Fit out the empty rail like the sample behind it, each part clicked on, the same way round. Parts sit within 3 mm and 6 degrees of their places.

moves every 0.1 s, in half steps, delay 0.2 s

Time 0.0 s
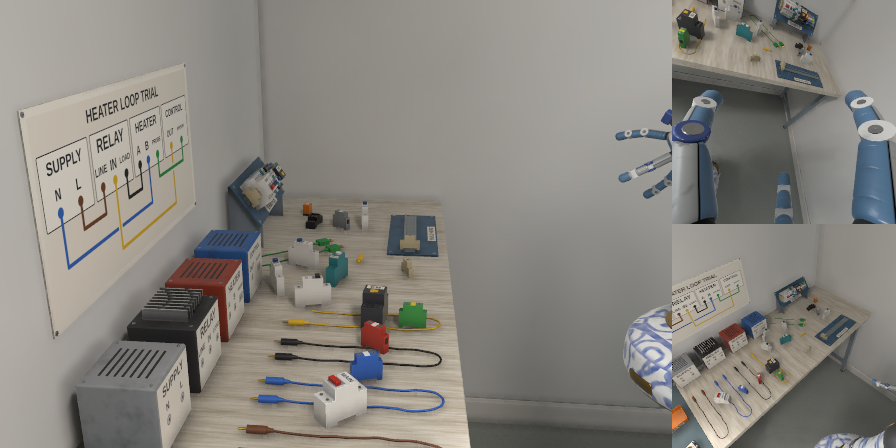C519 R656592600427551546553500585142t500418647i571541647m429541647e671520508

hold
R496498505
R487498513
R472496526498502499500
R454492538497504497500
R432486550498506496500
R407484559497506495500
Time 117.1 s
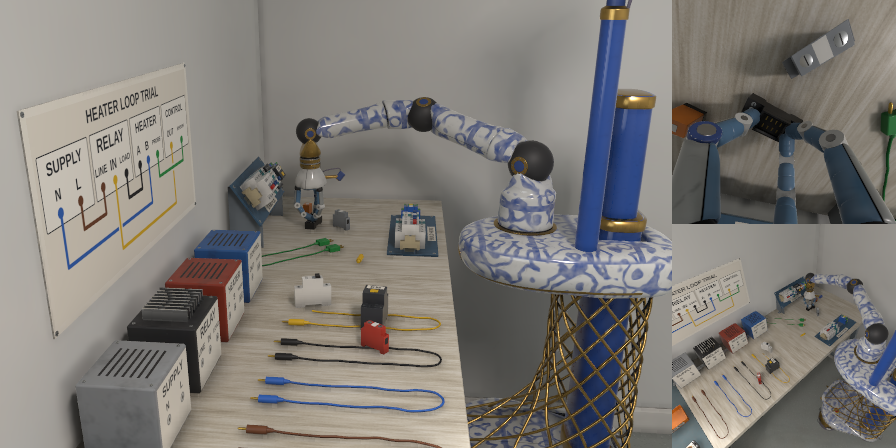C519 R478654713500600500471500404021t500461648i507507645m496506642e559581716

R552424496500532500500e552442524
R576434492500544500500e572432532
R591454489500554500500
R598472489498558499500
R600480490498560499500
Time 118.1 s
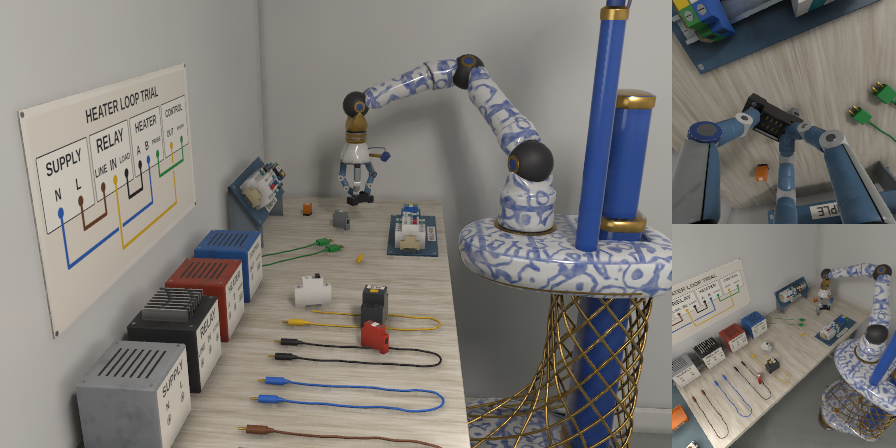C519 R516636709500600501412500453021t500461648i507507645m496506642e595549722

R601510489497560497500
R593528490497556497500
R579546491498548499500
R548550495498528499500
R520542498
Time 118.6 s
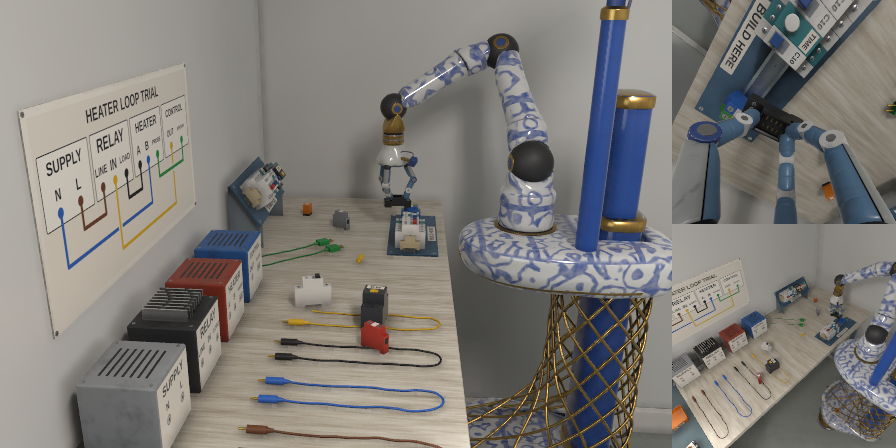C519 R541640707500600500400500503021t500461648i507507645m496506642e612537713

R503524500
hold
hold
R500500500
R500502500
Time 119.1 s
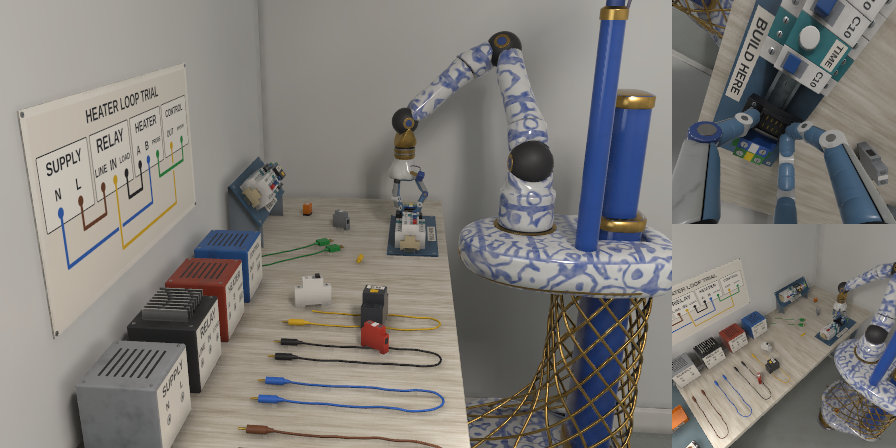C519 R545647706501600499401501511021t500461648i507507645m496506642e611538714

R503512500501500496500e492508509
R506522502502500494500
R504528501501500496500
R503528500500500497500
R501528498
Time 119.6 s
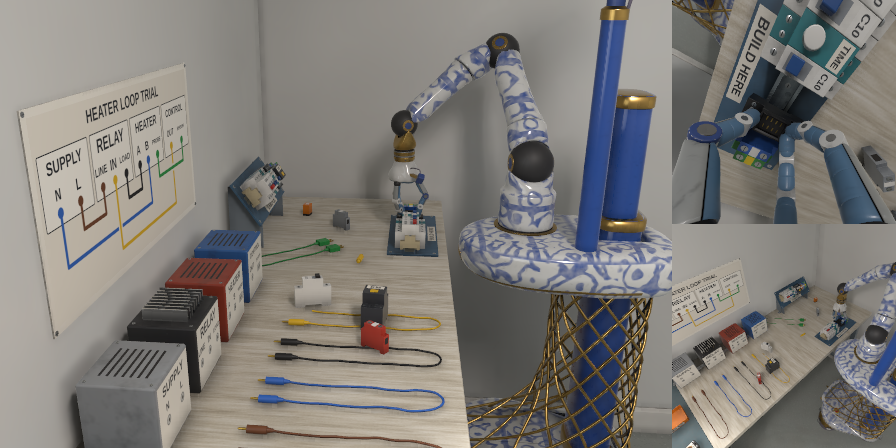C519 R546650707503600500401503511021t500461648i507507645m496506642e608540716

R500526500
R500530500
R502536501
hold
hold
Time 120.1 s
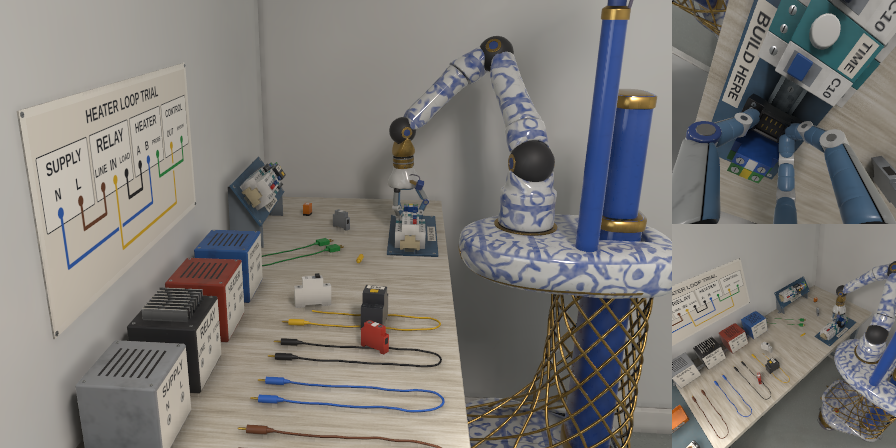C519 R546654706506600500401506511021t500461648i506506644m496506641e605541717

R502520501
R502508501
R500500500
R500494500e511494499
R500494500e510496500
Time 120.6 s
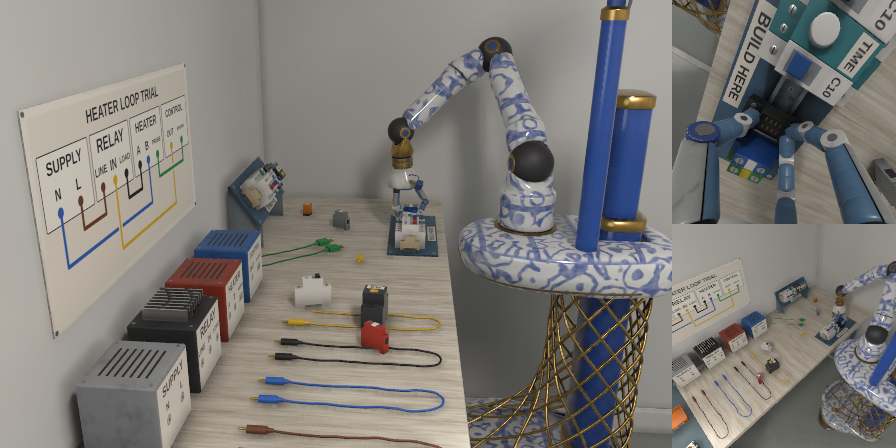C519 R546654706506600499401506511021t500461648i506507644m496507641e606541717

R500494500
hold
hold
Rt500497499i497495499m498497504
Rt500478498i499496501
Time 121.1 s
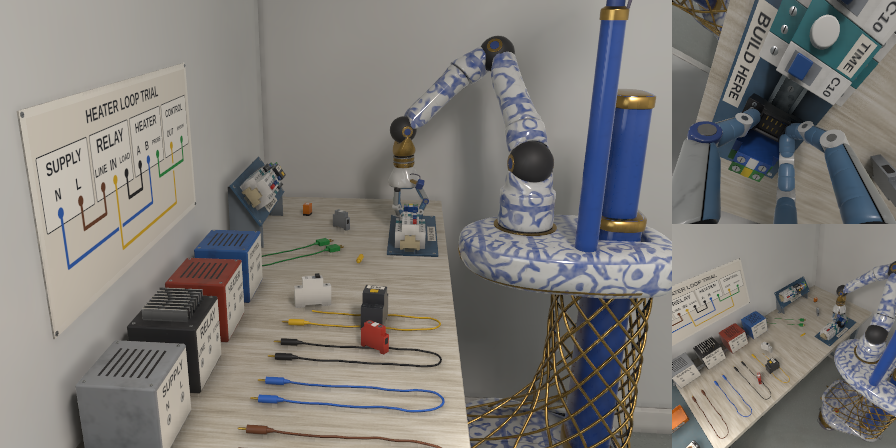C519 R546653706504600499401504511021t500461648i507507645m496507642e607541717

Rt500468496i499497501m497498504
Rt500472496i499498500m497497504
Rt500496500m497495504
Rt500510502i499496499m496494503
Rt500513502i498494498m498493500
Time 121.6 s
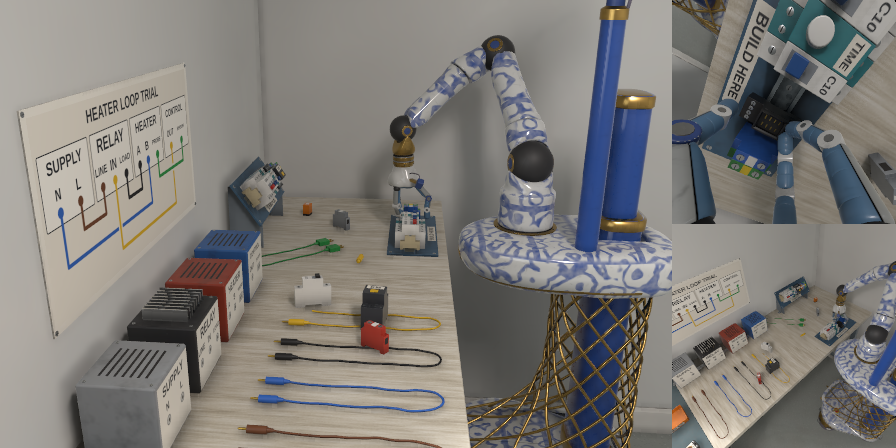C519 R545652706504600499401504511043t500430645i508506647m493506648e607540717

Rt500508501i498493498m498493497
Ri498493498m497494497
Ri498493497m495496497
Rm496497496
hold
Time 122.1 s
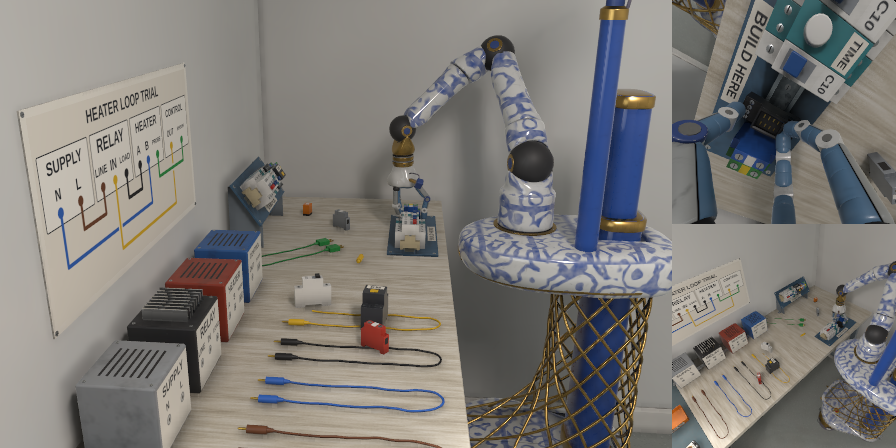C519 R545652706504600499401504511032t500444647i507504647m491504647e607540717

R504498501
R499488502i501501501m507500502
R486476504501504498500m514499499
R464458520500522500500i501503501m514499499
R438450535497542500500t500502500i500501500m503500500
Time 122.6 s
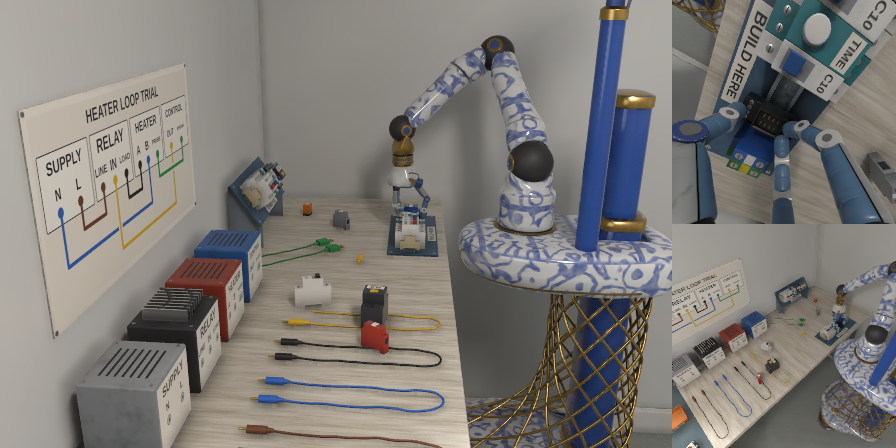C519 R545651707504600500401504512032t500444647i507503646m492504646e607540716

R427456546496556502500m497500500e473514509
R422470550496560505500t500503500i497499499m496500500e463522514
R422480550498560506500e457524512
R420486549499562504500t500501499e450526508
R419490550499562504500t500501499
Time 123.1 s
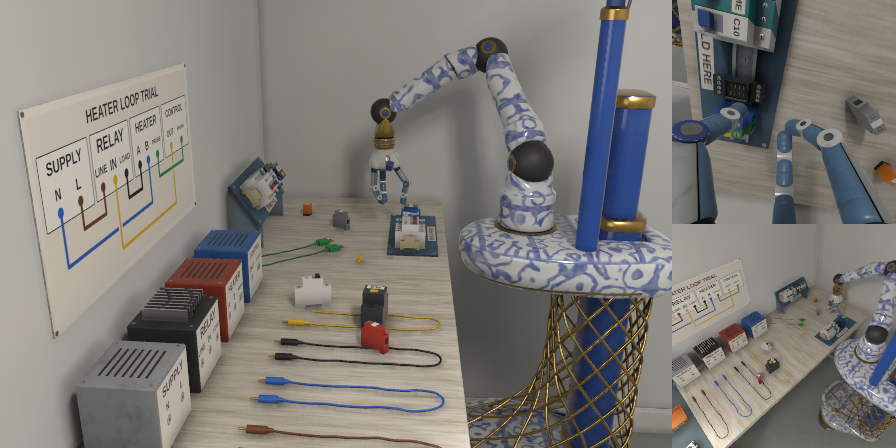C519 R526640718501600495417503556030t500447647i509504647m494504647e599544718

R417494552501562506500
R419496550501562506500
R419498550502560507500
R419500550502560507500
R419504550504562508500e441546496
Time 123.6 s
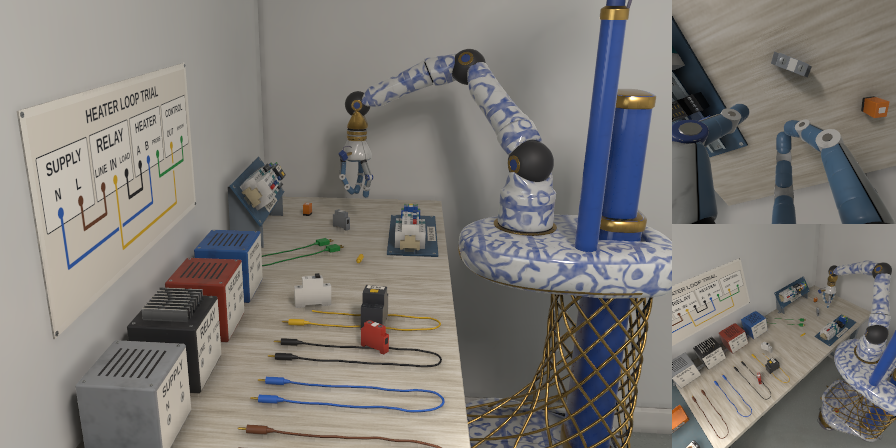C519 R506638729496600494454503589030t500448646i508504647m493504647e583552719

R420508549504562508500e438552494
R419512550505562507500e432560489
R417518549505560507500
R422526546505556507500
R447532531505540504500
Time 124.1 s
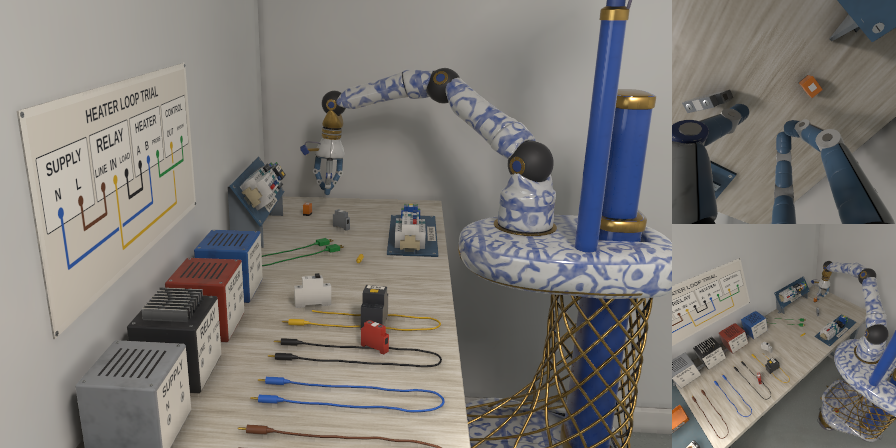C519 R485640742489599499508502600030t500448646i508504647m493504647e566568716

R472532516505520504500
R491522505503508503500
hold
hold
hold
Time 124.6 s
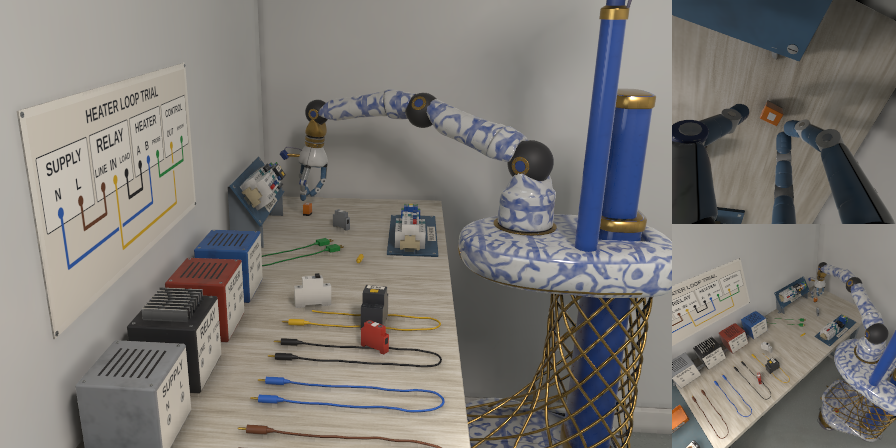C519 R475647748488599504533500594030t500448646i508504647m493504647e557578713

R499516502502496501500
R499534502502494501500
R499544502500494500500
R499538502
R500524500
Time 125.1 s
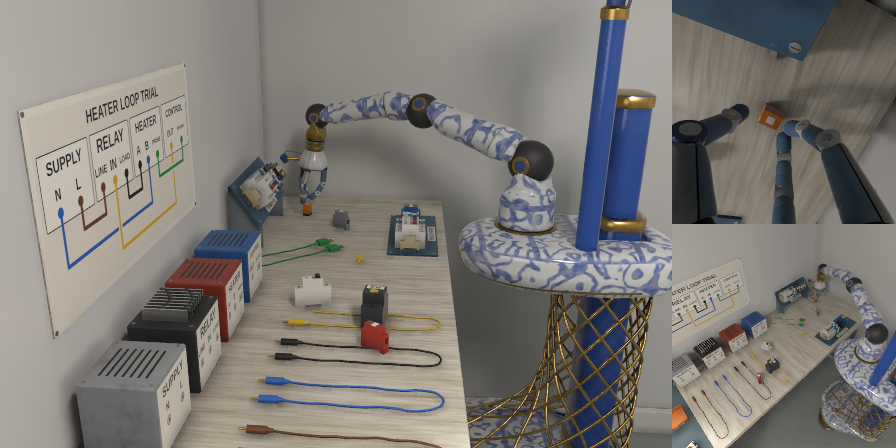C519 R475651748487599504530500595030t500448646i508504647m493504647e557580714

hold
hold
hold
Rt500511500i491496493m508496493
Rt500526500i489494491m510494491
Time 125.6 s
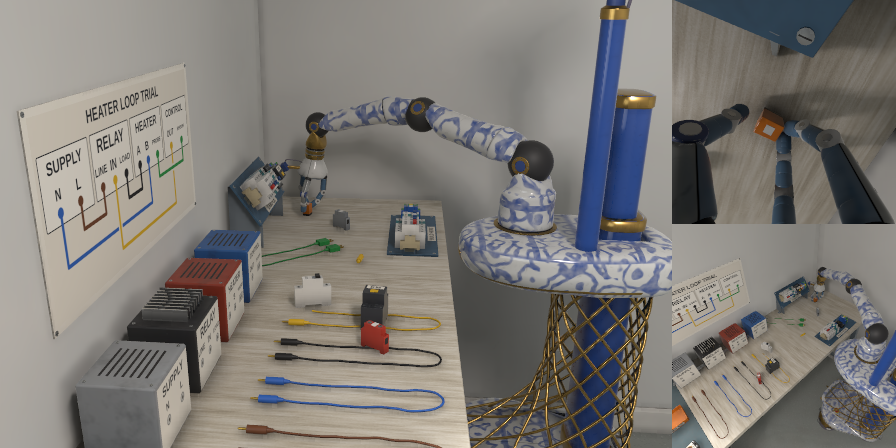C519 R475656748487599504529500596030t500448646i508504647m493504647e557581714

Rt500523500i489495491m510495491
Rt500517499i489496490m511496490
Rt500523496i488494490
Rt500525495
hold
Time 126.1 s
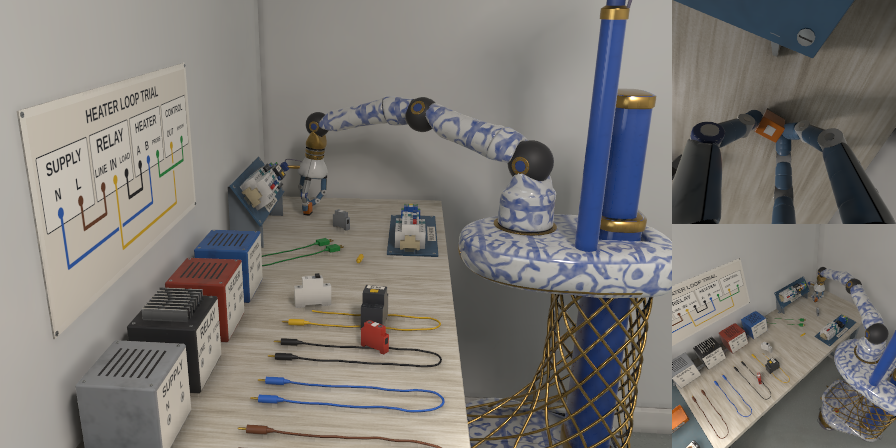C519 R475655748487599504529500596016t500465649i506504643m495504642e557581714

hold
hold
R503486500502498501500
R509468495502494501500
R533450481500478500500
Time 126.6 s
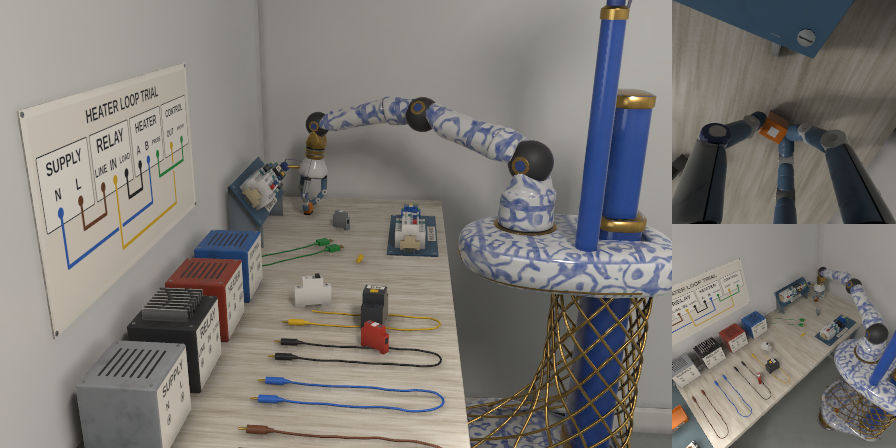C519 R475654748486599504529500596016t500469650i506507643m494507643e558580714

R560442466498460499500
R579448459498448499500e586410523
R583462454498442499500e588424522
R583472451498440499500e583436515
R584478450497442497500e578444509
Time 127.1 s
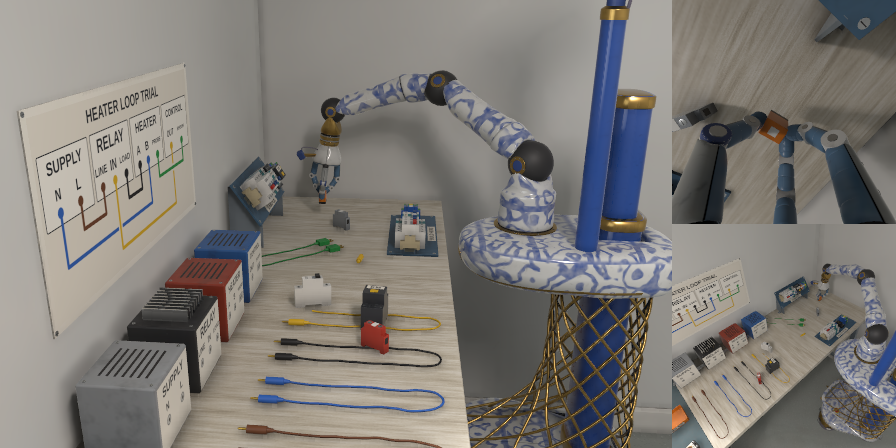C519 R490642740485599500494499600016t500469650i506507643m494507643e575560719

R586482451497442497500e575454506
R586486451497440497500e573462505
R586488451497440497500e570466502
R584490450497440497500e567470500
R584492450497440497500e564474500
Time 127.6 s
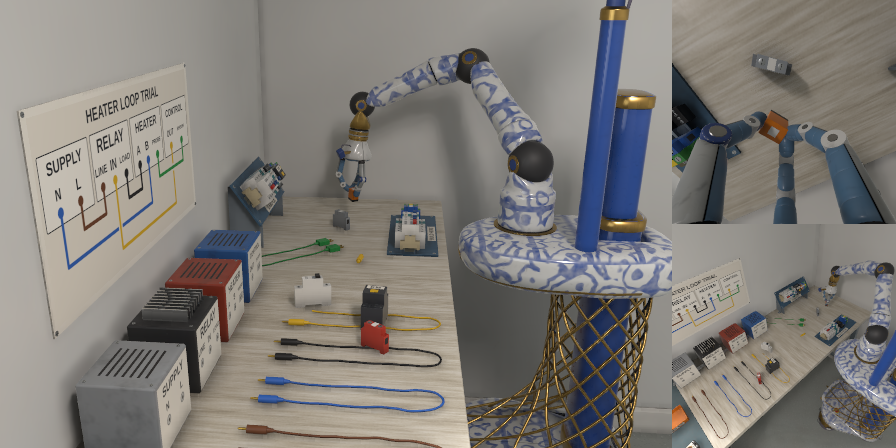C519 R512638727488599493445499583016t500469650i506507643m494507643e595547720

R584496450497440497500e562480499
R584498450497440497500e561484498
R584502450497440497500e559486496
R584508450497440497500e557490497
R579514453498444499500e551494497
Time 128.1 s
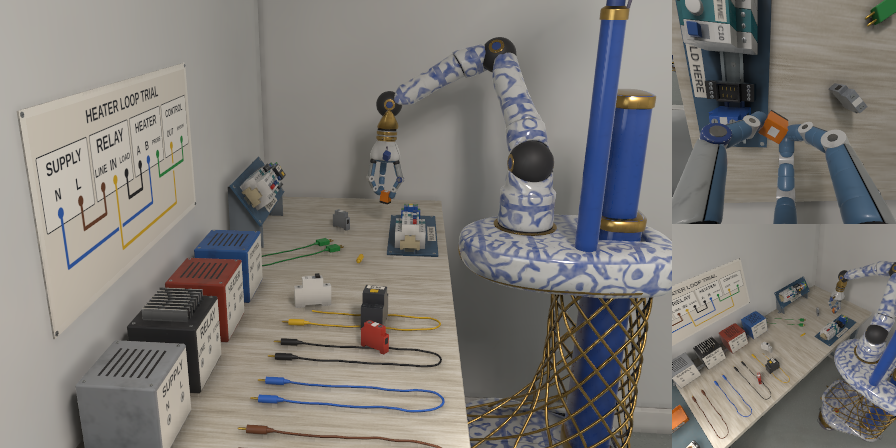C519 R534637714494599488410500544016t500469650i506507643m494507643e612541718

R556520465498460499500e532502505
R529524483498478499500e511508509
R509518495e498508509
R504506498
hold
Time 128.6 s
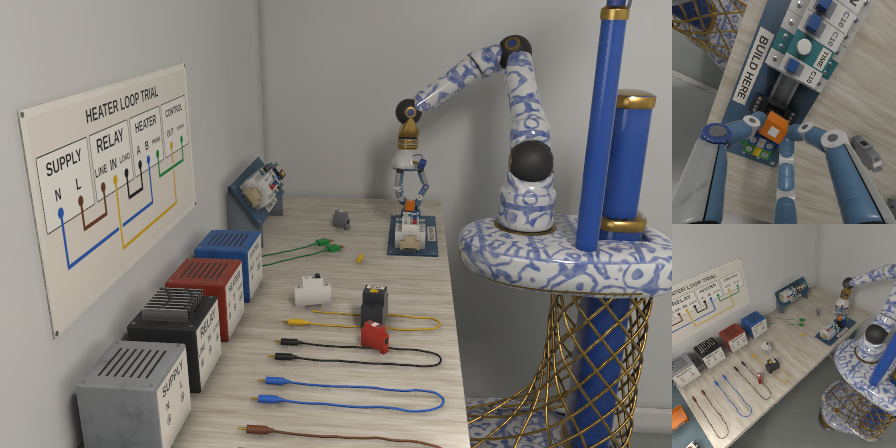C519 R547642707498599486401501515016t500469650i506507643m494507643e619541718

hold
R497500500500498497500
R497506500498496493500
R497512500498492490500
R497516500496490489500
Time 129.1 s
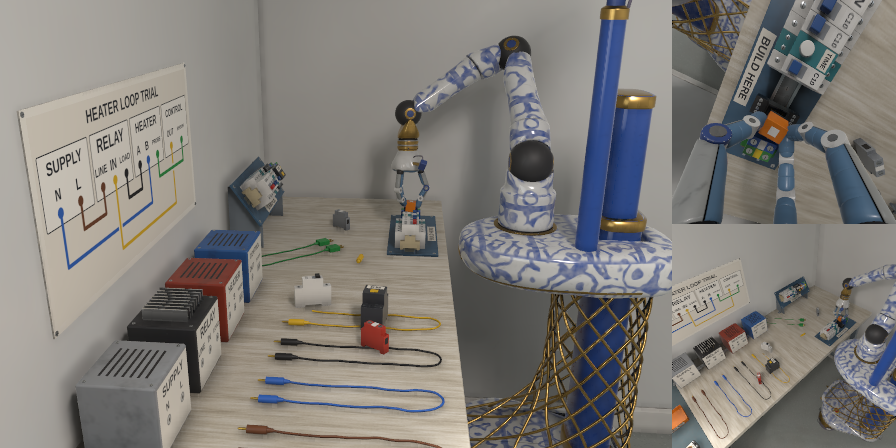C519 R547643706501599486401503513016t500469650i506507643m494507643e617541719

R497520500496492489500
R497520500498494493500
R500518500
R500510500
hold
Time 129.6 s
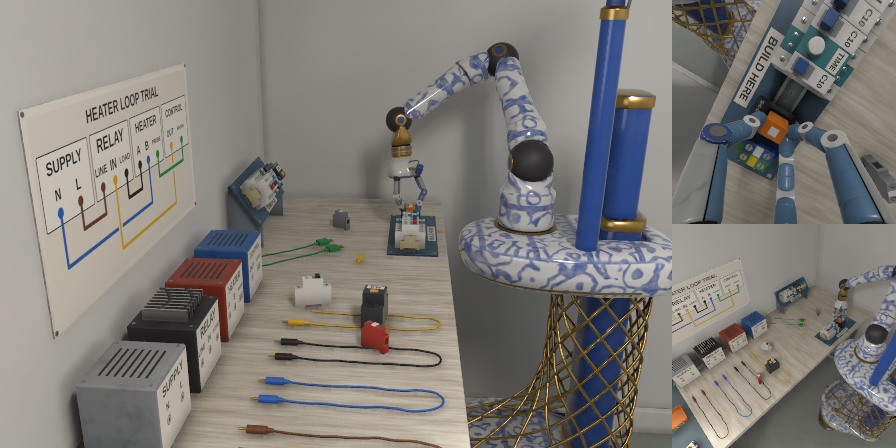C519 R547647706509598483401510507016t500469650i506507643m495507642e611545723

hold
Rt500497499i510502503m490502504
Rt500476497i511503503m488503504
R500508500500500500500i511503504
Rt500474496i509503503m491503503
R500498500t500496499i503501501m497501501
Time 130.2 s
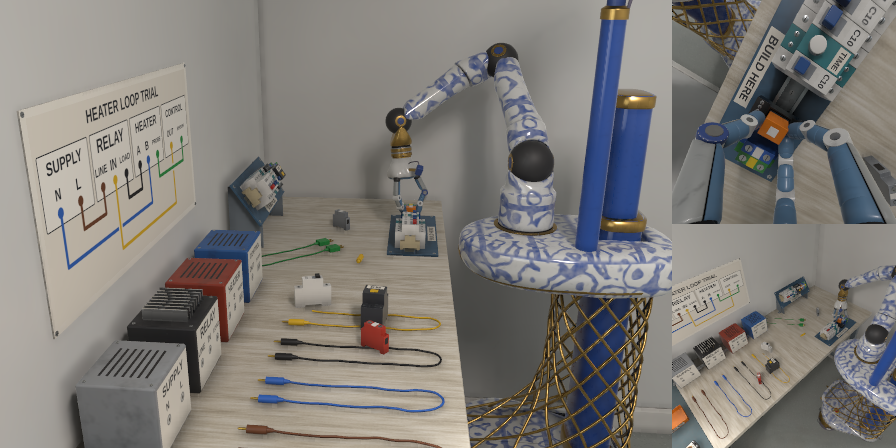C519 R547648706509598483401511507039t500451648i515509646m485509646e611546723

Rt500507500i500499500
Rt500512501i498499500m501500500
Rt500509501
Rt500505500i499500500
hold
